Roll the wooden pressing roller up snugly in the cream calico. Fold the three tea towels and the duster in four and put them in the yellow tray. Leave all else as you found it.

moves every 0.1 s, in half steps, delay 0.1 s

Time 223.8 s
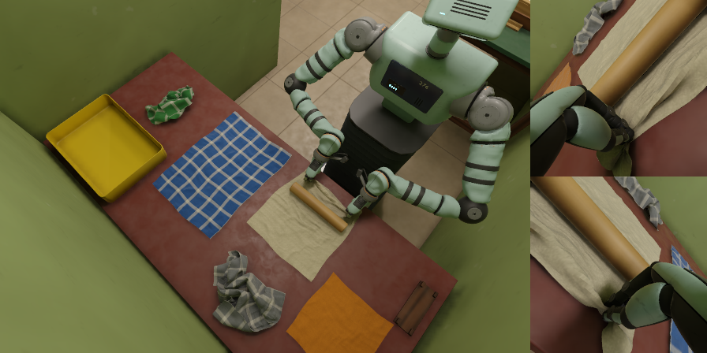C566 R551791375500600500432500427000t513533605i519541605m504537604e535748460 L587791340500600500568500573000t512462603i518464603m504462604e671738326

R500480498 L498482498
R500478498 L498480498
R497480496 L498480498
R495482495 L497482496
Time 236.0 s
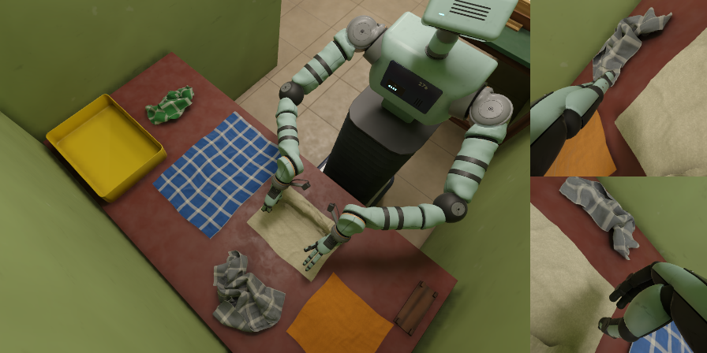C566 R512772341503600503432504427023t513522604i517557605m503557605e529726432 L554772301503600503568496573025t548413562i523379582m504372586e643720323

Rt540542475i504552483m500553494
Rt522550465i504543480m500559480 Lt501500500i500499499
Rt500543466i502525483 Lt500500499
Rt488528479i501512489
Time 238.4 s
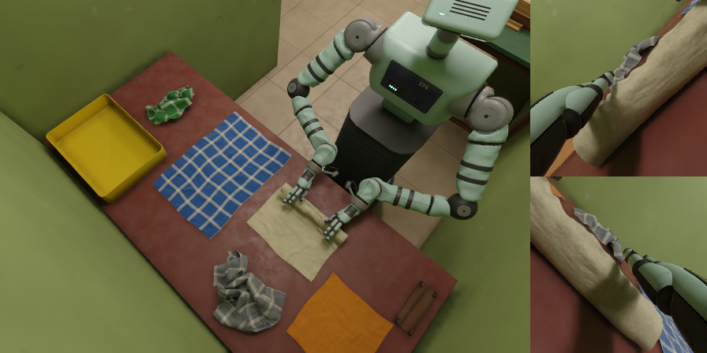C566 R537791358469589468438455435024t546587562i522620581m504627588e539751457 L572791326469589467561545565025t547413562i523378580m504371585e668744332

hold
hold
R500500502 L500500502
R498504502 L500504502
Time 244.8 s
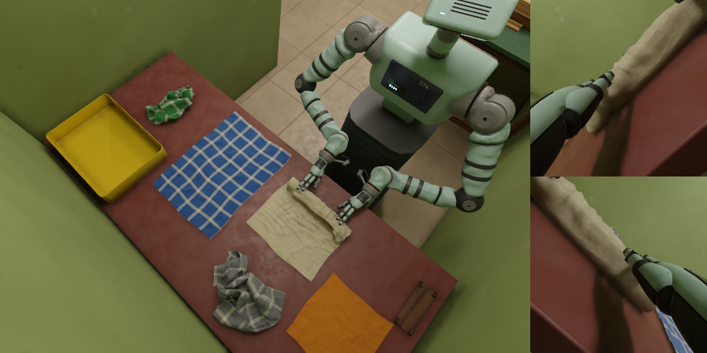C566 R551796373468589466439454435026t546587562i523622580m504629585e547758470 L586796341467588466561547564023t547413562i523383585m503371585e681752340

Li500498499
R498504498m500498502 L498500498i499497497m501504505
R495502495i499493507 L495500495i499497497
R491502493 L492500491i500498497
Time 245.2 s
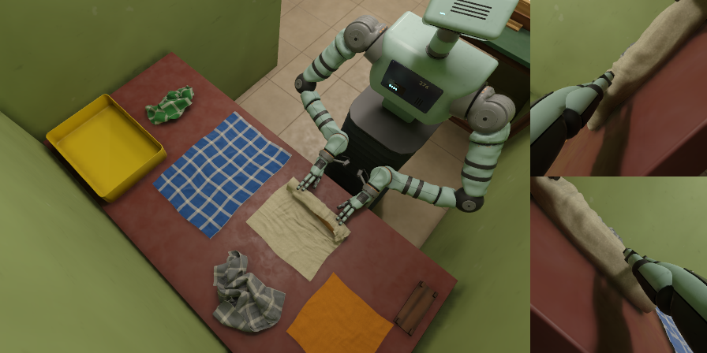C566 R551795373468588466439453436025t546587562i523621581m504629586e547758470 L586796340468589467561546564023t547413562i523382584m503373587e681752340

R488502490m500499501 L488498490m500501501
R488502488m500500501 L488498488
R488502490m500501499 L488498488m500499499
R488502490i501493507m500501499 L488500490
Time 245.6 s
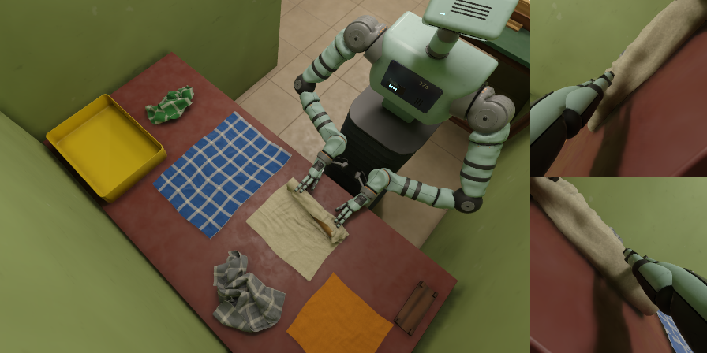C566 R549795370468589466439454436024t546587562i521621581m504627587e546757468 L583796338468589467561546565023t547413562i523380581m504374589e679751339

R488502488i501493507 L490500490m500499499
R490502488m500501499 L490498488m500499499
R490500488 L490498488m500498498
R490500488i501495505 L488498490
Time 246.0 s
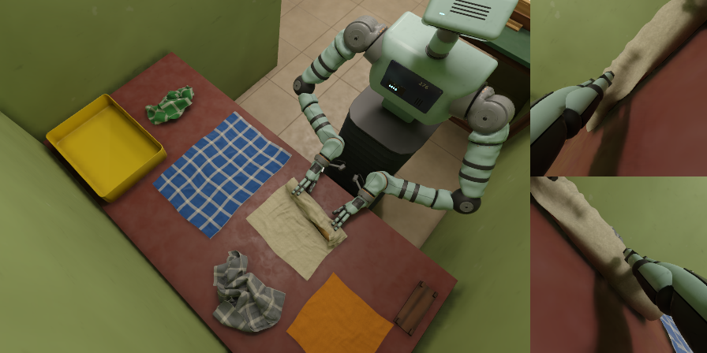C566 R546796368468589467439454435024t546587562i521619583m504628586e545756466 L581797335468589467561546565024t547413562i523380581m504372587e677751338

R490500490i501497504 L488500490
R490500488i502498502 L490500490
R490500488i502499502 L490498490
R490502488i502499501 L490500488m500501500
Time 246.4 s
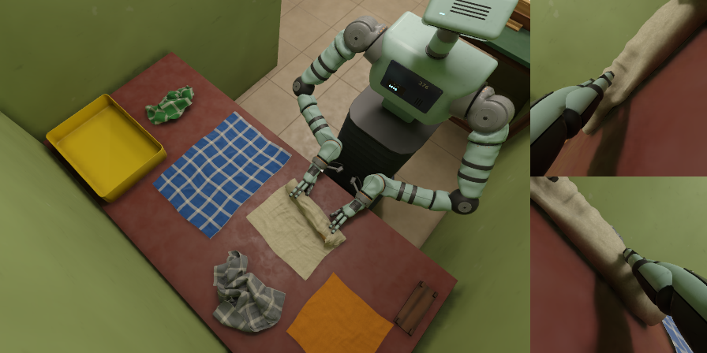C566 R543796365469589467439454435024t546587562i522618585m504629585e545756464 L578797333468589467561546565025t547413562i523380581m504370584e675750338

R488500488i501500500 L490500488m500502502
R488500488 L490500488m500503503
R490502488i501497502 L488500488
R490502488 L488500488m500504504
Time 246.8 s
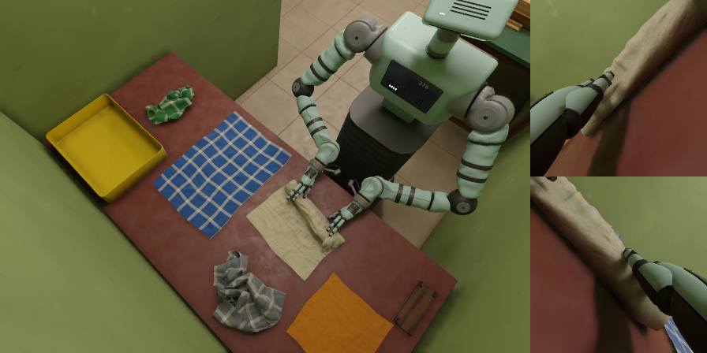C566 R540796362469589467439454435023t546587562i522618585m504629585e544755461 L575797329468589467561546564026t547413562i523379581m504369583e672749337

R488502488i501502497 L488500488m500503503
R488504488t501500501i501503496 L488500488i499500501m500503504
R488502488i501503494 L488500490
R488500488i501503494 L490500488m500503504
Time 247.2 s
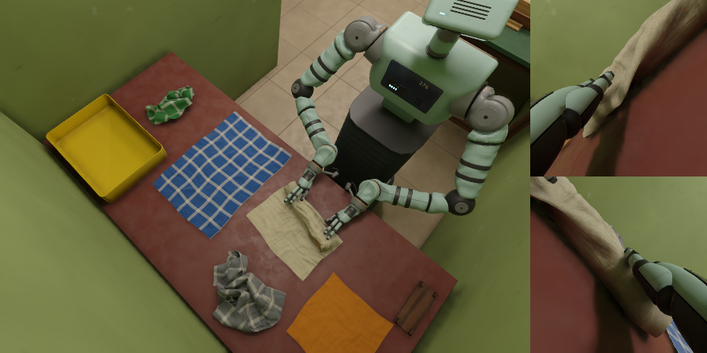C566 R538796360469589467439454435022t546588561i523617586m504629585e543754460 L573797327468589467561546565025t547413562i523379581m503371584e670749336

R488502488i500502496 L490500488i501500500
R490502488t502498503i499501499 L490498490i501499499
R490500488t503497503i499501500 L490498490
R490500490t504497503 L490500490m501501501
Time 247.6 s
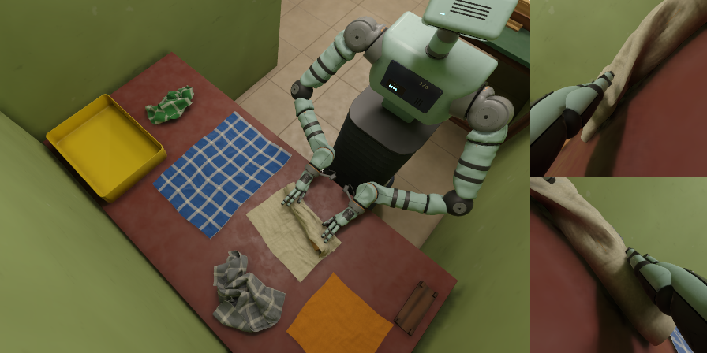C566 R535796357469589467439454435023t545589561i523620581m504629585e542753457 L570798324468589467561546565024t547413562i523379581m503372587e668748336

R492502491t502497503 L490500492
R495502495
Rt503497503 L498498498m501500500
L500498500
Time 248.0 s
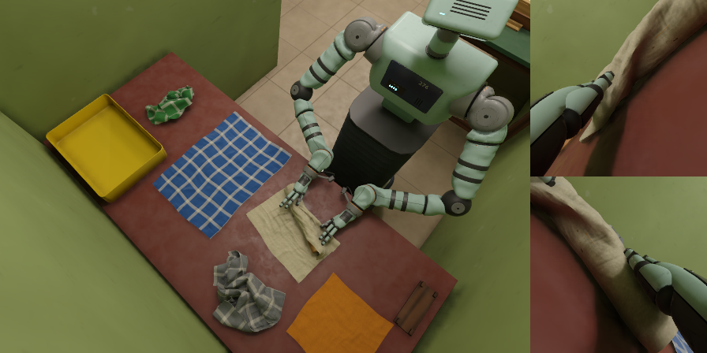C566 R534795355469589466439454435025t545588562i522620581m504629585e542752456 L568798322468589467561546565024t547413562i523378580m503373587e666748336

R500504500 Lm501499499
hold
R500498500 L502492502m500499499
R500488500 L505482505m500499499
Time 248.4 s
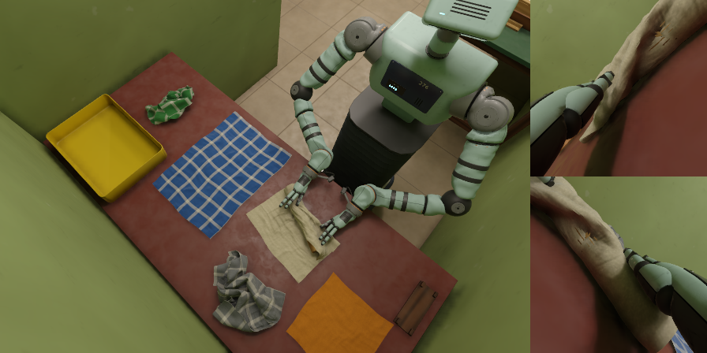C566 R534795355469589466439454436025t547587563i522620581m504629585e542752456 L568798322468589467561546565025t547413562i523378580m504372587e667748336

R500474500 L510468508
R502458500t501500500 L512456512
R501446506t499501498e486488502 L517448513500500498500e514488487
R498442513502500498500t498502498e481484507 L519440513502500498500e514484485
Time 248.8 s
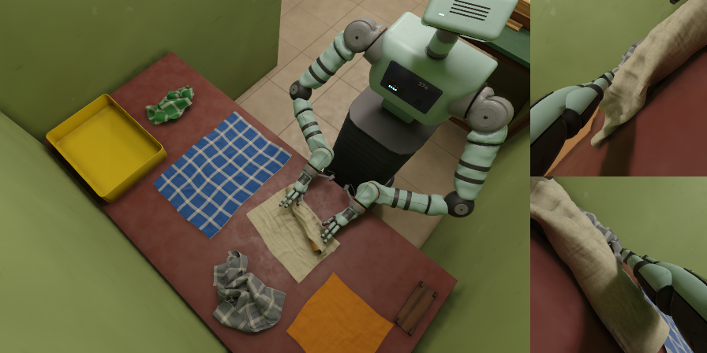C566 R534790355469589467439455435027t549585565i522620581m504629585e541752456 L570792324468589467561546565025t547413562i523378580m504371586e669747335

R496442523505500495500t500501499e480486514 L520440509505500495500e515482483
R494446534509500492500t500501499e479486522 L523444506508500490500e513482481
R493452542510500490500 L524446500510498490500e513480481
R492456548512500490500 L523450494510498490500
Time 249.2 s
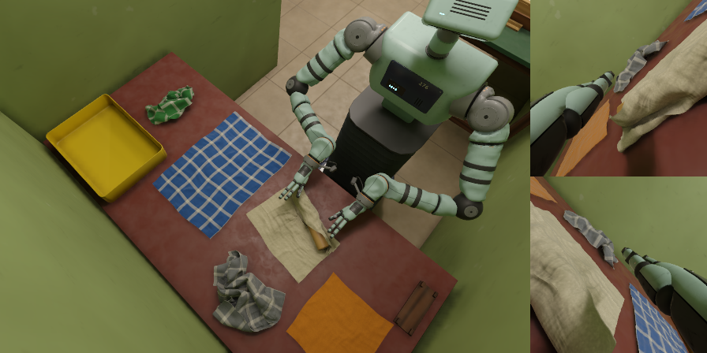C566 R533778360472592471437460433026t548587563i522620581m504629585e537749460 L575780326472592471563540566025t547413562i523378580m504371586e673743331

R491462552514500489500 L523458492512500488500
R489466555514500487500t498500500 L525462492514500485500
R491470552512500488500 L523466490512500488500
R492478548512500490500t499500500 L519472491510500488500
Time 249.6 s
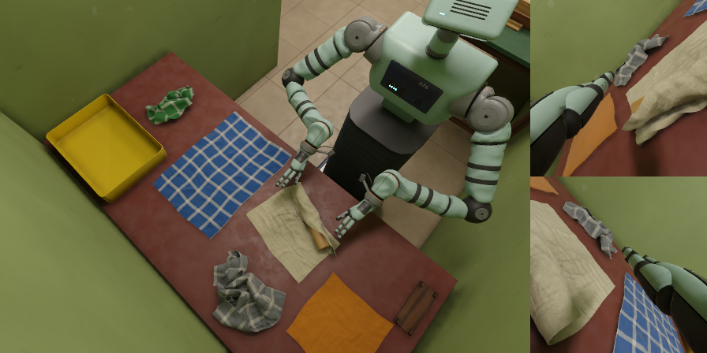C566 R531770371481596480435472430025t548587562i522620581m504629586e533746467 L580770325481596480566528570025t547413562i523378580m504371586e676738327

R493484540511500492500e485484521 L515478491508500490500
R495488527507502495500e488486514 L511484494507500493500
R497492517505502495500 L508490497
hold
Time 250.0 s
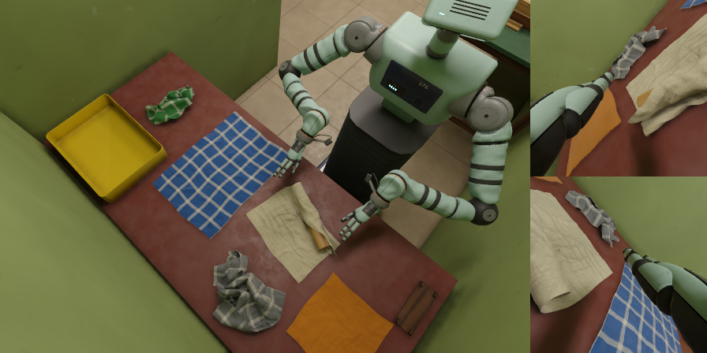C566 R529767380487598487433482428025t547587562i522620581m504629586e530743473 L584766323488598486568518571025t547413562i523378580m504371586e677735324

hold
hold
Lt501501500i499502502
Lt512510506i498507507m500503503
Lt519533521i497516515m499511510
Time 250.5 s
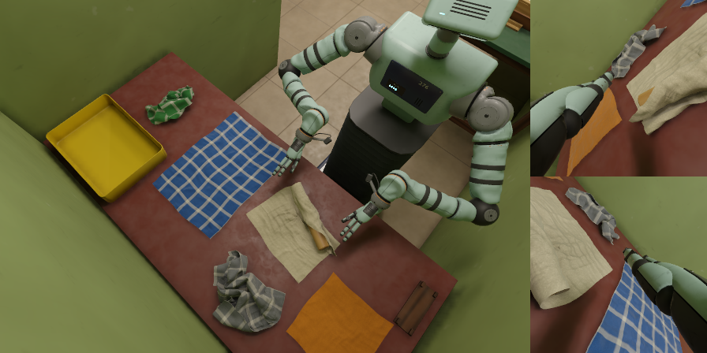C566 R529767381488599488432483428025t547587562i522620581m504629586e530742473 L584766323488598487568518572025t547413562i522380582m504371586e677734324

Lt508558535i496524519m499525517
Lt476575537i497524516m499530515
Lt451570523i498518510m500527510
Lt456545508m500516503
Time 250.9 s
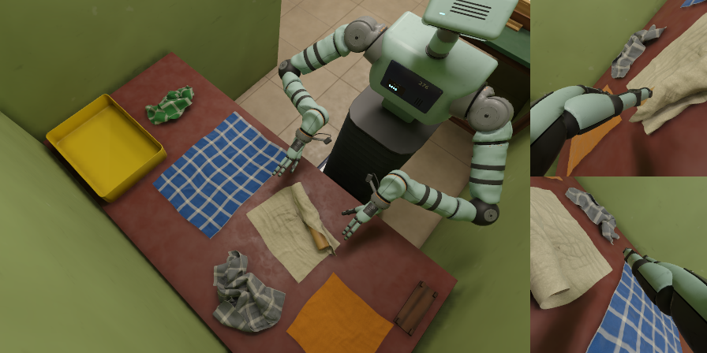C566 R529767381488599488432483428025t547587562i522620581m504629586e530742473 L584766323488598487568518572054t559464595i519401600m503394602e677734324

Lt473524498
hold
Rt501500500i500500501 Lt495504498m500501500
Rt512490506i499495506m500497503
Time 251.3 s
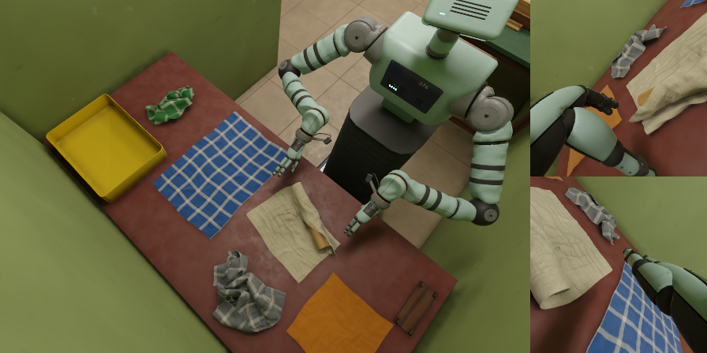C566 R529767381488599488432483428025t547587562i522620581m504629586e530742473 L584766323488598487568518572081t514510603i518410604m503410605e677734324

Rt519468521i498486514m500488511 Lt499500500
Rt507443535i496479518m500475517
Rt476425537i497478515m500471515
Rt450430524i497481511m500473509
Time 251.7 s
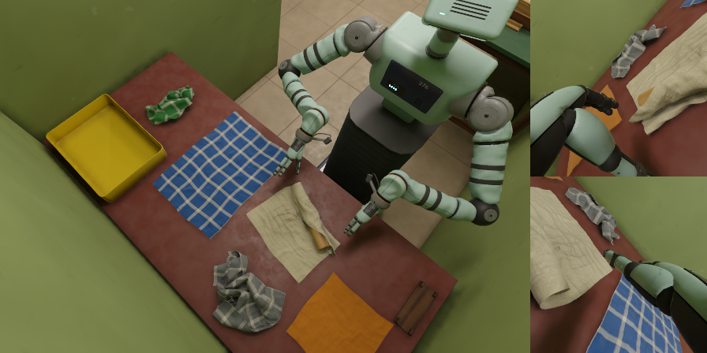C566 R529767381488599488432483428040t564561580i520609593m504617596e530742473 L584766323488598487568518572081t513511603i518410604m503410605e677734324

Rt456455509i499488506
Rt474476498
Rt489490497
R502496500t496500500i500495501m500495500 L500498500502500500500t500491501i500504501m500505500
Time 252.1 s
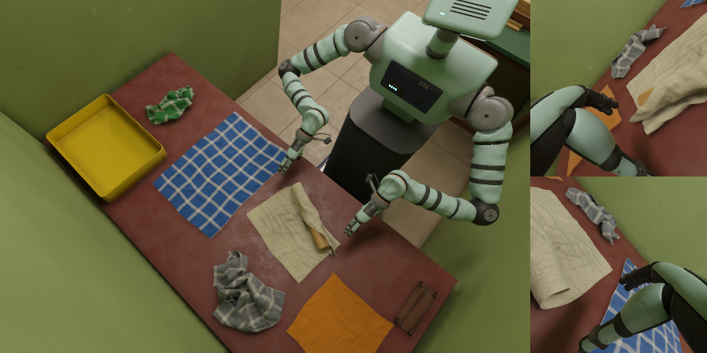C566 R529767381488599488432483428081t517494605i518590604m504591605e530742473 L584766323488598487568518572081t513510603i518410604m503410605e677734324

R504496497500502500500t498506501i500496501m500497500 L500498498t500486501i500509501m500510500
R507498491500504500500t499501500i500499500m500499500 L497498494502504498500t500485501i500512501m500513500
R509498484502506498500t500502501i500497501m500498501 L494498491502506498500t500487500i500512500m500513500
R511498482504508497500t500499500i500499500m500497500 L492496487502508498500t500487500i500512500m500513500
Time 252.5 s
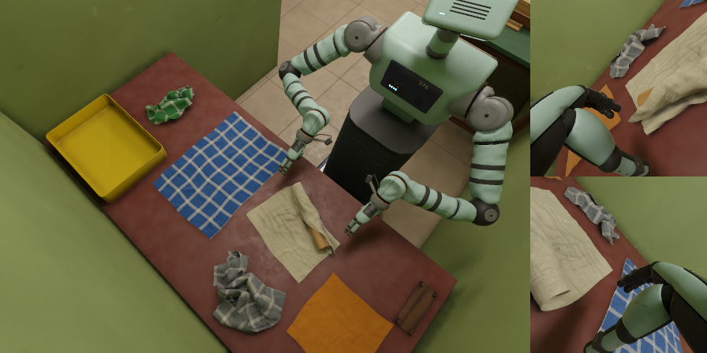C566 R530767379488599489431484430080t513494604i518586605m504588605e531744470 L583766322489599488569516571062t513496604i518421605m503421605e676733323

R512496478502510498500 L491496485501510496500t500487500i500511500m500512500
R514496475501512496500 L489498484503510495500t500487500i500512500m500512500
R516498475503512495500 L489498482503510495500t500496500i500512500m500512500
R516498475503512495500 L489498484504510497500t500497500i500505500m500505500
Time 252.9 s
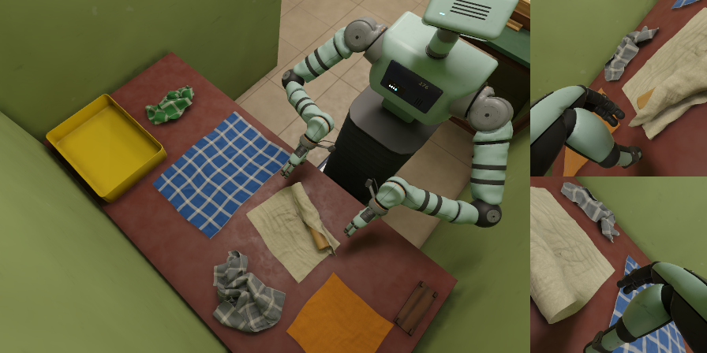C566 R533767374491599492425488435078t513494605i518584605m504584605e535747460 L581766318492599491574512566033t513481605i518436606m503437605e675730321

R514496475501512496500 L489498484504510497500t500497500i500506500m500505500
R514498475501512496500 L489500484503510495500i500503500e490480490
R514498475504512497500 L487500484503512495500t500495499i500505499
R514498475504510497500 L487498484504510497500t499500500i500501500m500501500
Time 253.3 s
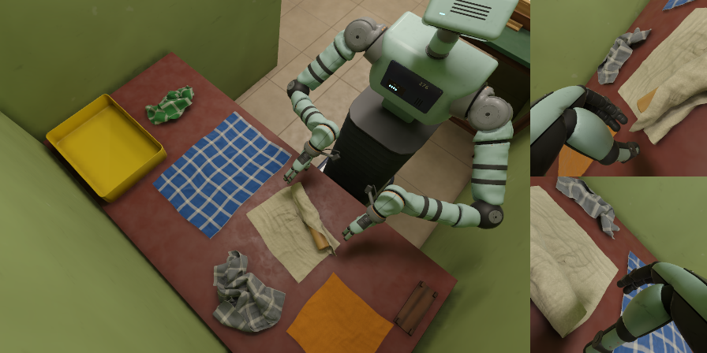C566 R535767368493600494419491441078t513494605i518584605m504584605e539749454 L579767314494600494579508561024t513479605i518442606m503442605e674727320

R514498475501510496500 L489500484502510498500t499500500
R514498475501512496500e515500461 L489502484501510496500t500501500
R512500474502512498500 L487502484503510495500
R512500474502510498500 L487502484504510497500
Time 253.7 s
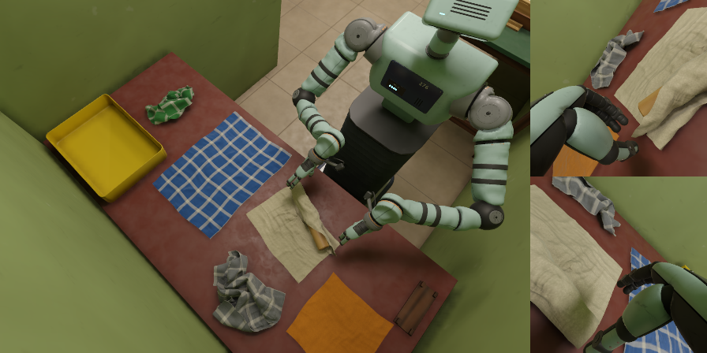C566 R539767363496600497414495449078t513494605i518585605m504584605e544750445 L576768310497600497584505554022t512478604i518443606m503443605e671724318

R512500476501510496500 L487504484502508498500
R512500476501510496500 L487506486502508498500
R510502476502510498500 L487506486502506498500
R508504476500510498500 L487510484502506498500
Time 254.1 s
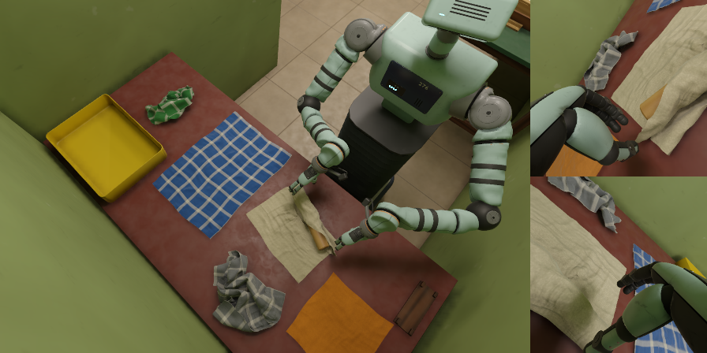C566 R541768356499600499410499456078t513494605i518585605m504584605e549750437 L573769306499600499588501548022t513478604i518443606m503443605e668723318

R506506477500508498500 L487514486
R504510479500506500500 L488516490500502500500
R503518485500504500500 L491520493
R503522493 L493522497
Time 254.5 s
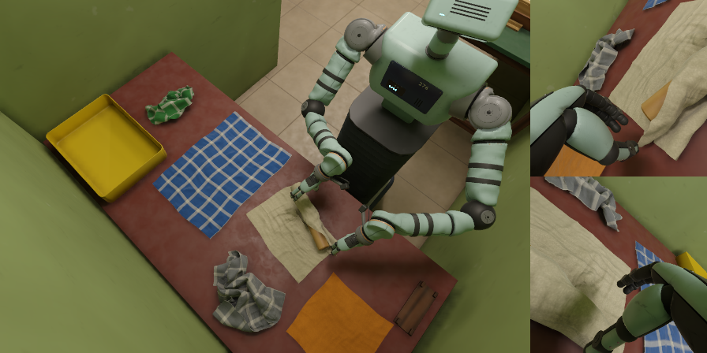C566 R542770351500600500408500462078t513494605i518585605m504584605e552748431 L570773303500600501589500545022t513478604i518443606m503443605e665724318

R499520496 L496522499
R500518498 L500518500
R500514500 L500512502
R500508500498502500500 L498506502
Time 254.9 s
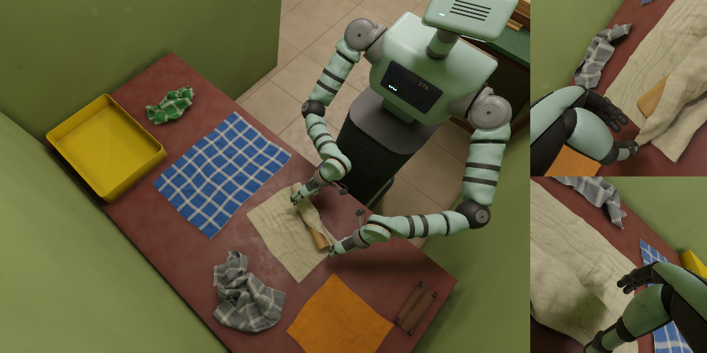C566 R543776349500600500407500462078t513494605i518585605m504584605e552748430 L569778302500600501589500545022t513478604i518443606m503443605e663726320

Re494494499
R501498504500500500500 L500498502
R501496504
hold
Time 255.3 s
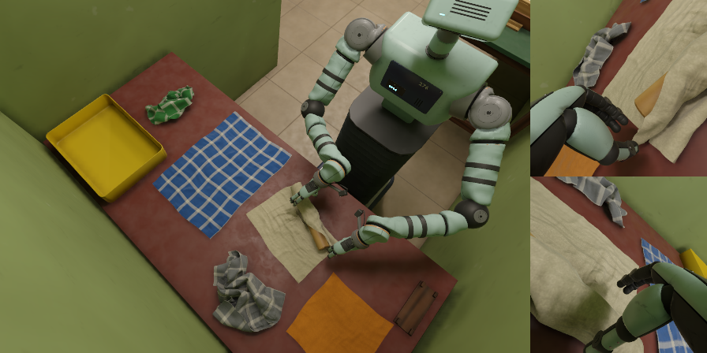C566 R543777349500600500407500463078t513494605i518585605m504584605e551747430 L569780301500600500589500545022t513478604i518443606m503443605e663727320

hold
R500504502 L500500502
R500512502 L500506502
R498516502 L501512504
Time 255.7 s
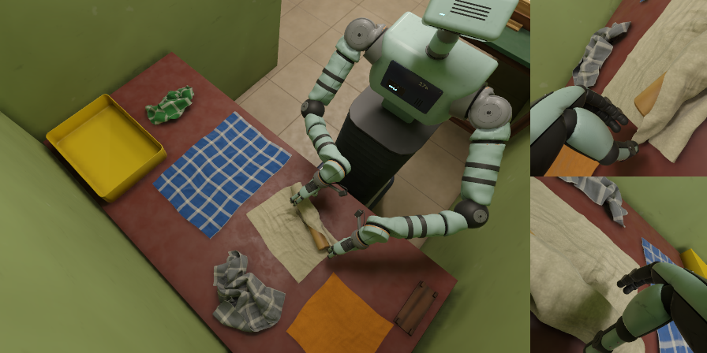C566 R543778349500600500407500463078t513494605i518585605m504584605e551748430 L569780301500600500589500545022t513478604i518443606m503443605e663727320

R498520502 L501514504
R501524504 L500514502
R501522504 L500514502
R500518502 L501512504
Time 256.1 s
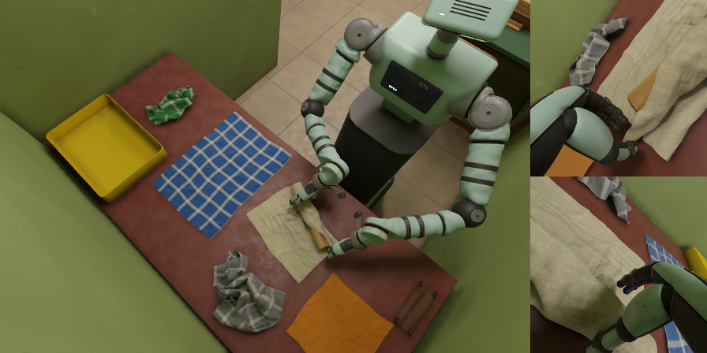C566 R543783349500600500407499463078t513494605i518585605m504584605e551748431 L569784301500600500589500545022t513478604i518443606m503443605e662729321

R500514502 L501508504
R500506502 L500504502
R501500504
hold
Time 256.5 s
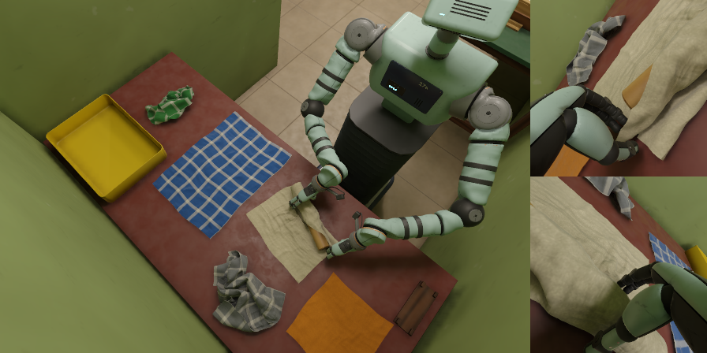C566 R542786349500600500407499463078t513494605i518585605m504584605e551748432 L569787302500600500589500545022t513478604i518443606m503443605e662730322

hold
R500496502 Lt500498500i500504500m500502500
Lt500496500i500506500m500505500
Li500506500
Lt500496500i500506499m500505500
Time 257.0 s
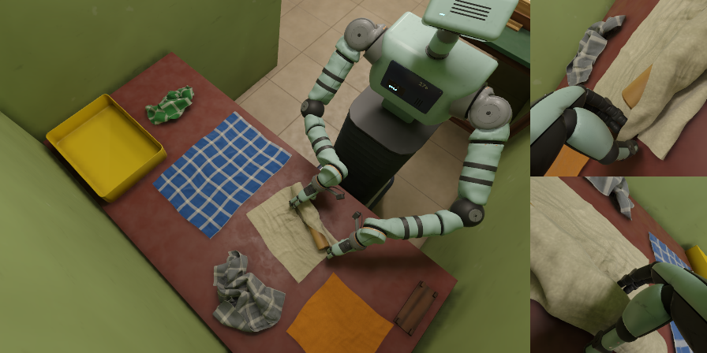C566 R542786349500600500407500463078t513494605i518585605m504584605e551748432 L569787302500600500589500545018t513477604i518446606m503445605e662730322

Lt500497500i500506499m500505500
Lt500497500i500505500m500505500
Lt500497500i500504500m500505500
Lt500496500i500504500m500505500
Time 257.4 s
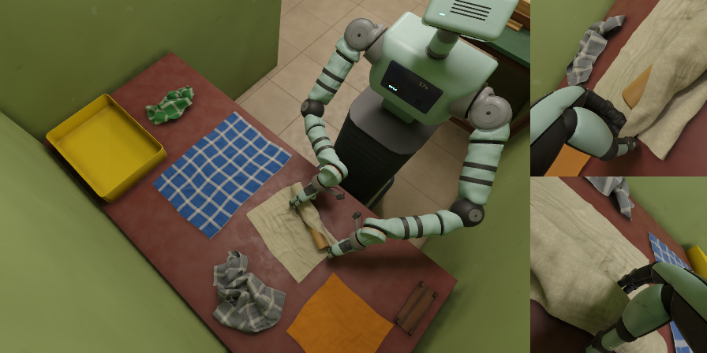C566 R542786349500600500407500463078t513494605i518585605m504584605e551748432 L569787302500600500589500545007t513472604i518454605m503452605e662730322

Lt500496500i500504500m500505500
Lt500496500i500504500m500505500
Lt500496500i500505499m500505500
Lt500495500i500505498m500505500
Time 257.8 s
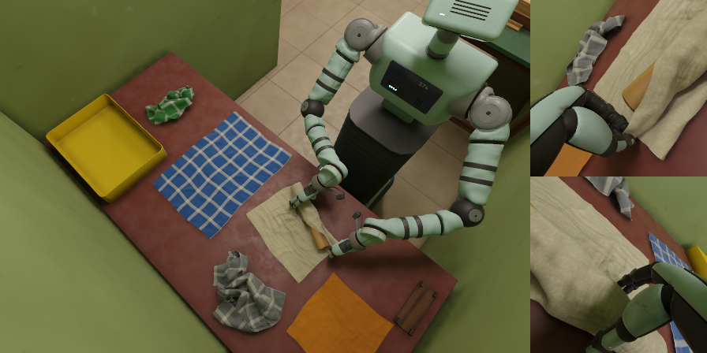C566 R542786349500600500407500463078t513494605i518585605m504584605e551748432 L569787302500600500589500545000t513469604i518457606m503457605e662730322

Lt500494500
Lt500492499
Lt502484494i498509497m501506497
Lt504471485i497518491m501511493
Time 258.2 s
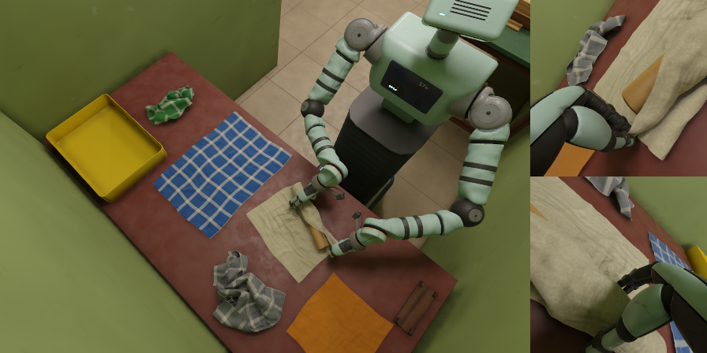C566 R542786349500600500407500463078t513494605i518585605m504584605e551748432 L569787302500600500589500545000t512468606i519459605m503460606e662730322

Lt506462477i496524486m502514491
Li497524485
Lt506465478
hold
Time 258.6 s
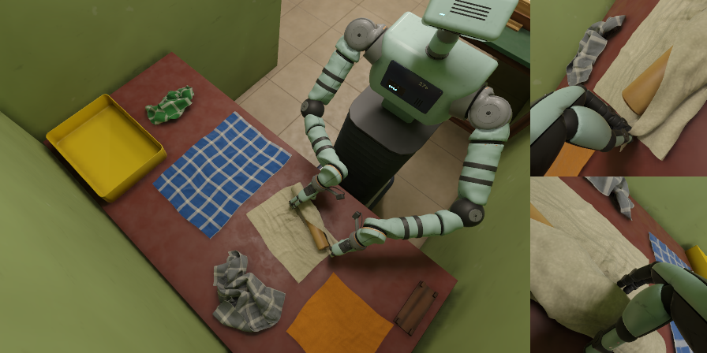C566 R542786349500600500407500463078t513494605i518585605m504584605e551748432 L569787302500600500589500545000t512464604i518461605m503463605e662730322

hold
hold
L501494504
L503488504
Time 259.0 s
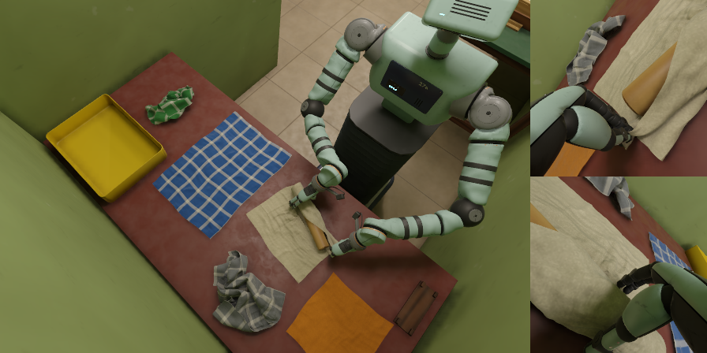C566 R542786349500600500407500463078t513494605i518585605m504584605e551748432 L569787302500600500589500545000t512463604i518460605m503464605e662730322

L503480506
L505474507498500500500
L508470511
L508470513500498500500
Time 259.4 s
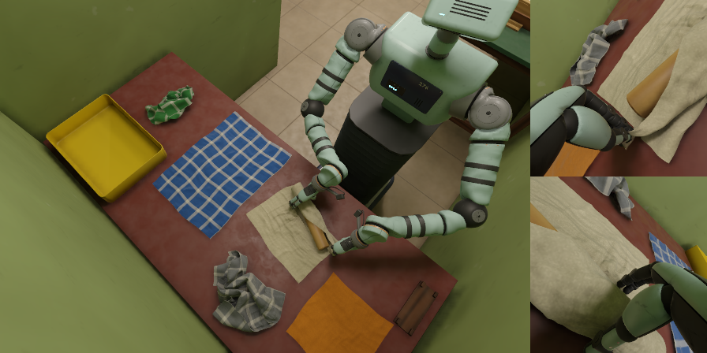C566 R542786349500600500407500463078t513494605i518585605m504584605e551748432 L570783303500600500589500545000t512463604i518460605m503464605e663729321

L508470513
L510470512500498500500
L513472514500496500500
L511472516500494500500
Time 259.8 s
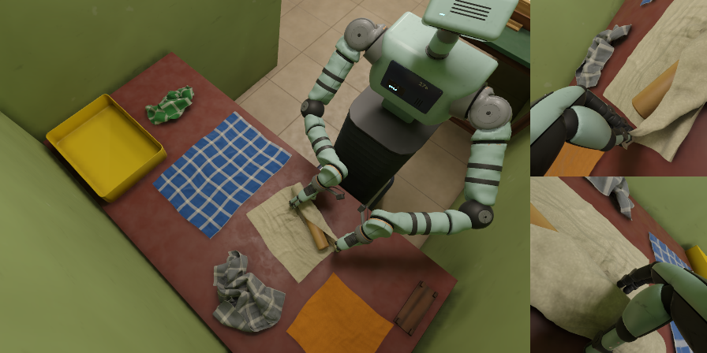C566 R542786349500600500407500463078t513494605i518585605m504584605e551748432 L572777305500600500588501547000t511463604i518460605m503464604e666727320

L511472518500494500500
L513474518500494500500
L513476518500494500500
L514476520500492500500
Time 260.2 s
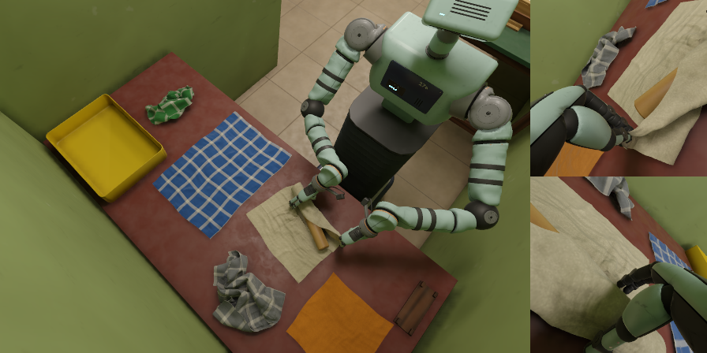C566 R542786349500600500407500463078t513494605i518585605m504584605e551748432 L575771309499600499586501552000t512463604i518460605m503464604e669725319

L514478520500492500500
L511482516500494498500
L509484515500494498500
L506490509
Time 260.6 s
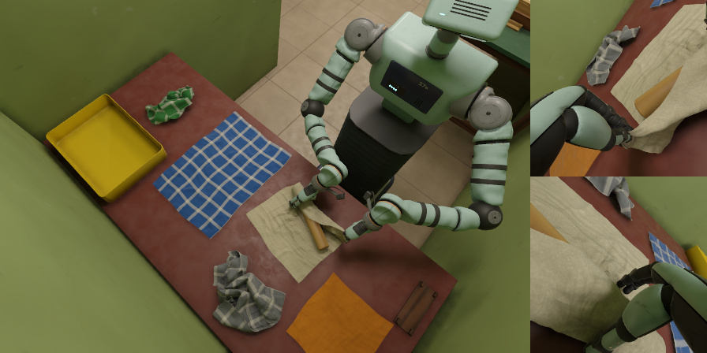C566 R542786349500600500407500463078t513494605i518585605m504584605e551748432 L577768312500600499583500556000t512463604i518460605m503464605e671725318

hold
hold
Rt500502500i500496500m500497500
Rt500507500i500491500m500491500
Rt500511500i500487500m500488500
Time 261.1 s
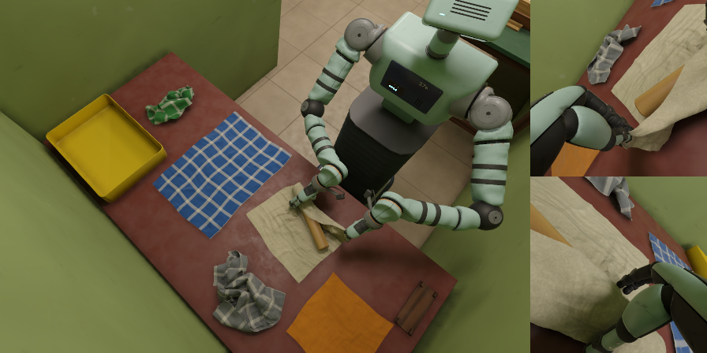C566 R542786349500600500407500463071t513497605i518580605m504581605e551748432 L577767312500600499583500556000t512463604i518460605m503464605e671724318

Rt500510499i500488500m500488500
Rt500509499i500488500m500488500
Rt500510500i500489500m500488500
Rt500511500i500495500m500495500
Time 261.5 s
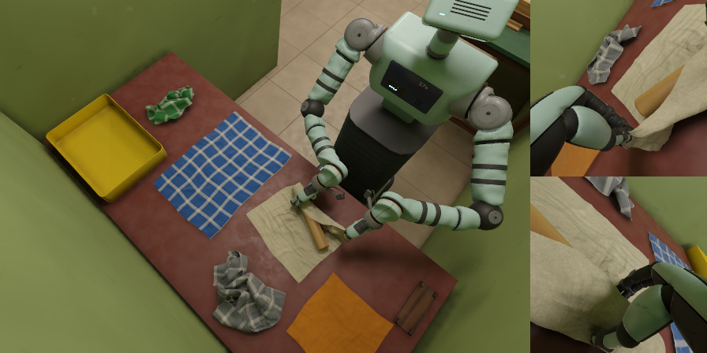C566 R542786349500600500407500463044t513509604i518565605m504566605e551748432 L577767312500600499583500556000t512463604i518460605m503464605e671724318

Rt500505500i500495500m500495500
Rt500507499m500497499
Rt501521496i500486497m500492498
Rt503536490i499477493m500487496
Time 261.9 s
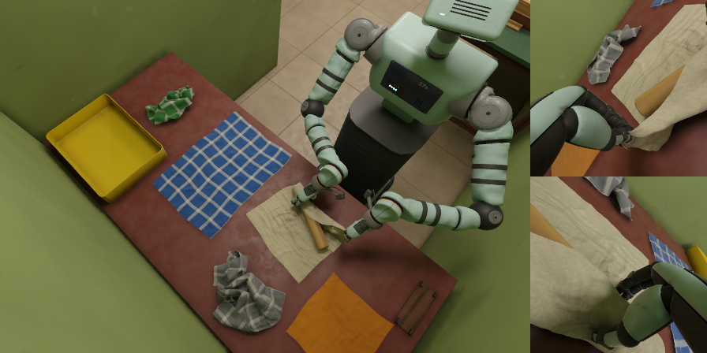C566 R542786349500600500407500463043t513509604i518565606m504565605e551748432 L577767312500600499583500556000t512463604i518460605m503464605e671724318

Rt503540488i499474492m500486496
Rm500486496
Rt503540487i500475492m500486496
Rt503541486i500474492m500485496
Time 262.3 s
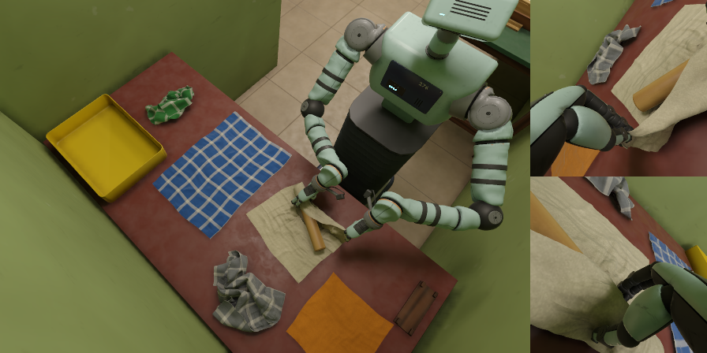C566 R542786349500600500407500463041t513509605i517563605m504563605e551748432 L577767312500600499583500556000t512463604i518460605m503464605e671724318

Rt503542486m500484496
Rt503540487m500485496
Rt502537489i498475493
Rt501533492i498479495m500487497
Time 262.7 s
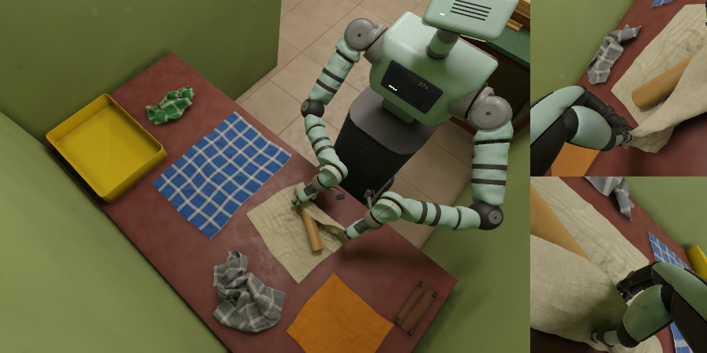C566 R542786349500600500407499463041t514509605i519562605m504563605e551748432 L577767312500600499583500556000t512463604i518460605m503464605e671724318

Rt501528494i499482496m500489497
Rt500521496i500487497m500491498
Rt500518498i500489498m500492499
Rt499512499i500492499m500494499
Rt499515499i500491499m500493499
